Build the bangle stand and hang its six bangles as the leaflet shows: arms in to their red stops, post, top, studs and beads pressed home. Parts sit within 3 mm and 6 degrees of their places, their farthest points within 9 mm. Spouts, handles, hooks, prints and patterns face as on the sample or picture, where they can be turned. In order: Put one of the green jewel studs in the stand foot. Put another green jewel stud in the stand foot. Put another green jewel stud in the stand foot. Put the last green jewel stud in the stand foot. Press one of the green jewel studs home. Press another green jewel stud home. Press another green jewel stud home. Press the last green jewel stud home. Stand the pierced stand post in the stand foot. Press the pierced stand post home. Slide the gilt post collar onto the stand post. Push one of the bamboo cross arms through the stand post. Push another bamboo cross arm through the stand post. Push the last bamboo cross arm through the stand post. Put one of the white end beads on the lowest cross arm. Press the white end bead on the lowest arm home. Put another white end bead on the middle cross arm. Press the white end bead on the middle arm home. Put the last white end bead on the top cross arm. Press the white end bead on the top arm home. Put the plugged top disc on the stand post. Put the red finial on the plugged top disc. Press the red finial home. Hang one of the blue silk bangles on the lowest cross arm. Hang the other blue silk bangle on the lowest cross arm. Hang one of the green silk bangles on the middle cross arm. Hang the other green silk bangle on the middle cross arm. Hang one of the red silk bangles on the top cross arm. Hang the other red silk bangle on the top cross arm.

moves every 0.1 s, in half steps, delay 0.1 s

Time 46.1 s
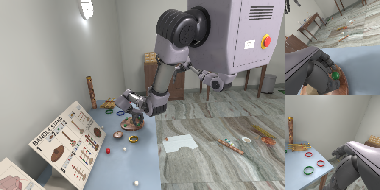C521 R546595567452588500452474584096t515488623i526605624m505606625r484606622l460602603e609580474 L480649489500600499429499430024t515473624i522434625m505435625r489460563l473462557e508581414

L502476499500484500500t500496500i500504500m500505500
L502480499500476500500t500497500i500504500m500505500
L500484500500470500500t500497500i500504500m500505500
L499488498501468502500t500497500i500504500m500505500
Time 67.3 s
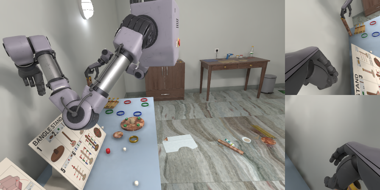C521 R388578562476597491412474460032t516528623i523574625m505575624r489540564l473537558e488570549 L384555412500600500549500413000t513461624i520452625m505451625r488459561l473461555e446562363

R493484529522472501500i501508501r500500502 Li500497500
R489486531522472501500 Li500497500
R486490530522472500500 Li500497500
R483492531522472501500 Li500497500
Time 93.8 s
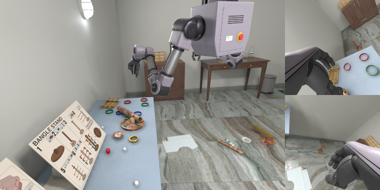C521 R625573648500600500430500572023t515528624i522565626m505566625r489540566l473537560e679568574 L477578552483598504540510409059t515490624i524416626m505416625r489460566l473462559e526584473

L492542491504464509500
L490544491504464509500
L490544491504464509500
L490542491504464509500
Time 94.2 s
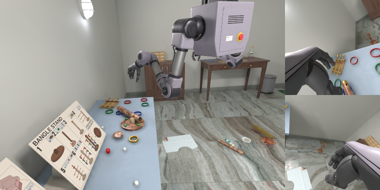C521 R625573648500600500430500572023t515528624i522565626m505566625r489540566l473537560e679568574 L475587550476597501561516423059t515490624i524417626m505416625r489460566l473462559e542587475

L490542491504464509500
L490542491504464509500
L489542489504464509500
L490542491504466509500
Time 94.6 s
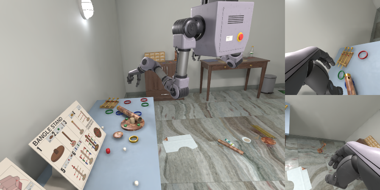C521 R625573648500600500430500572023t515528624i522565626m505566625r489540566l473537560e679568574 L472596548470595497579523443059t515490624i524417626m505416625r489460566l473462559e552588477

L490542491506466508500
L488542492506464508500
L488542492503464507500
L488540492504466509500
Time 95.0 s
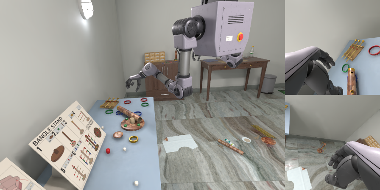C521 R625573648500600500430500572023t515528624i522565626m505566625r489540566l473537560e679568574 L470605545466594492589529466059t515490624i524417626m505416625r489460566l473462559e555588479

L489540489504466509500
L489542489506464508500
L488542492506464508500
L488542492505464507500
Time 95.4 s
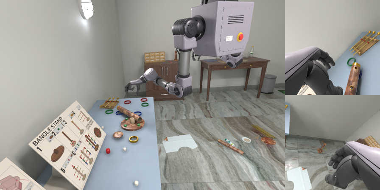C521 R625573648500600500430500572023t515528624i522565626m505566625r489540566l473537560e679568574 L467614543463592486593536491059t515490624i524417626m505416625r489460566l473462559e554588482

L490542491505464507500
L488540492506464508500
L488540492504466509500
L488540492503466507500
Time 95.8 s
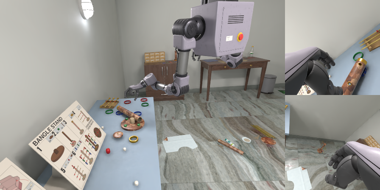C521 R625573648500600500430500572023t515528624i522565626m505566625r489540566l473537560e679568574 L465623541462590479589541517059t515490624i524417626m505416625r489460566l473462559e550586488

L487540490505464507500
L487542490505464507500
L488540492505466507500
L491538493505468507500
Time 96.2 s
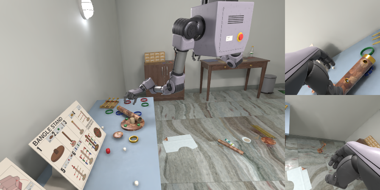C521 R625573648500600500430500572023t515528624i522565626m505566625r489540566l473537560e679568574 L462632539463589472579545541059t515490624i524417626m505416625r489460566l473462559e543584497

L491528495502474506500
L494518496502484504500
L497510497501492502500
hold
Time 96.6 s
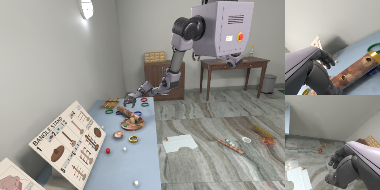C521 R625573648500600500430500572023t515528624i522565626m505566625r489540566l473537560e679568574 L460637538465588469570547554059t515490624i524417626m505416625r489460566l473462559e539581503

hold
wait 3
L502498499
hold
hold
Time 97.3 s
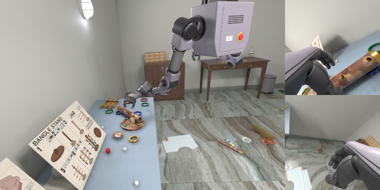C521 R625573648500600500430500572023t515528624i522565626m505566625r489540566l473537560e679568574 L460637537465588468569547554059t515490624i524417626m505416625r489460566l473462559e539581503

hold
L497506499
L495514498
L491524493502498499500
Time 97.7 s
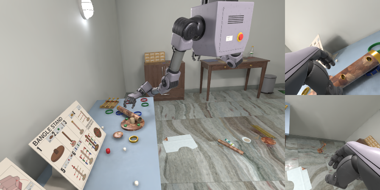C521 R625573648500600500430500572023t515528624i522565626m505566625r489540566l473537560e679568574 L460639537465588468569547554059t515490624i524417626m505416625r489460566l473462559e538581503

L487532490
L485532491
L488528492
L491524493
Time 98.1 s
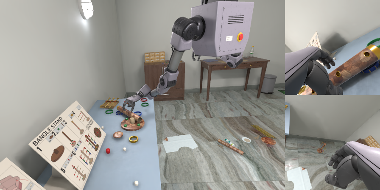C521 R625573648500600500430500572023t515528624i522565626m505566625r489540566l473537560e679568574 L457645535465588469569547555059t515490624i524417626m505416625r489460566l473462559e535579505

L493518494
L496512495
L497508497
hold
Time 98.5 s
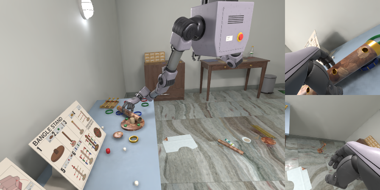C521 R625573648500600500430500572023t515528624i522565626m505566625r489540566l473537560e679568574 L456648534465588469569547555059t515490624i524417626m505416625r489460566l473462559e533578507

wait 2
Lt500496500i500502500m500504500
Lt500495500i500504500m500505500
Lt500495500m500505500
Lt500496500i500504500m500505500
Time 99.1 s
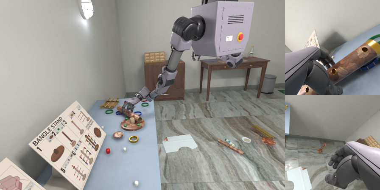C521 R625573648500600500430500572023t515528624i522565626m505566625r489540566l473537560e679568574 L456648534465588469569547555052t515487624i524419626m505420626r489460566l473462559e533578507

Lt500496500i499506500m500505500
Lt500496500m500505500
Lt500496500i499506500m500506500
Lt500496500i499507499m500501499
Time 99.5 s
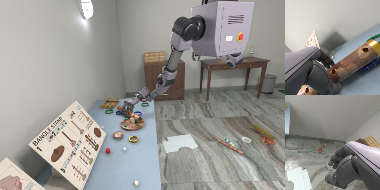C521 R625573648500600500430500572023t515528624i522565626m505566625r489540566l473537560e679568574 L456648534465588469569547555041t515482624i523426626m505426626r489460566l473462559e533578507

Lt500496500i499507499
Lt501493499i500505499m500505499
Lt502476494i499512497m500513497r500500498l500500498
Lt504461486i498520494m500520493r500500497
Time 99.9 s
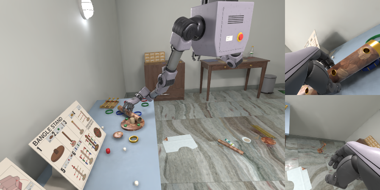C521 R625573648500600500430500572023t515528624i522565626m505566625r489540566l473537560e679568574 L456648534466588469569547555037t515480624i523429625m505428625r489460566l473462559e533578507

Lt505457483i498523493m500521492l500500497
Lt505457482i498524492m500522491r500500497
Lr500500497l500500498
Ll500500498
Lr500500497l500500498
L500496500
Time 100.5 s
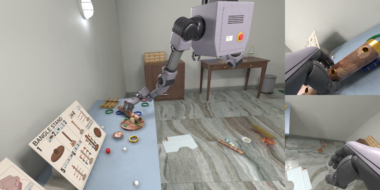C521 R625573648500600500430500572023t515528624i522565626m505566625r489540566l473537560e679568574 L456648534466588469569547555034t514478624i523430625m505429625r489460561l473462555e533578507

L500492500r500499497l500499498
L500482500
L500472500
L500462504503502501500t506458482r500499499l500499498
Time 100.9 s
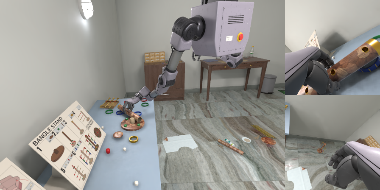C521 R625573648500600500430500572023t515528624i522565626m505566625r489540566l473537560e679568574 L456646534466589469569546555034t514478624i523430625m505429625r488459557l473462553e534579504

L502452514504504500500
L503442533509506501500
L506434554515510500500m500522491r500499499l500499499
L508428566522512500500
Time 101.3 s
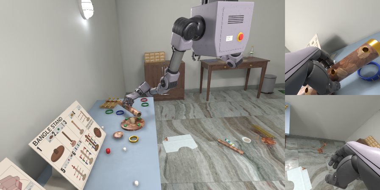C521 R625573648500600500430500572023t515528624i522565626m505566625r489540566l473537560e679568574 L457635539464590475571544555034t514478624i523430625m505429625r488458557l472461551e538581502

L509426568523514499500
L507422569526516500500
L508422566528518499500
L510424559530518500500
